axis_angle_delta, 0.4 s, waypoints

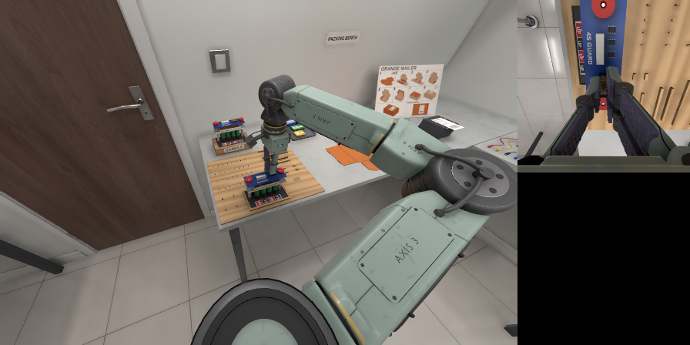R 669 -6 120, 0 0 -100, 91 42 0, 6. Base. Head 4 44. Camera 238 6 517, 72 5 -70, 7 -100 0

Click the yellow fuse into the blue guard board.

position: 0.0 0.0 -0.7; rotation: 0.07 -0.72 0.69 0.1; gripper: 0.0
base: 0.0 0.0 0.0
head: -0.1 0.0
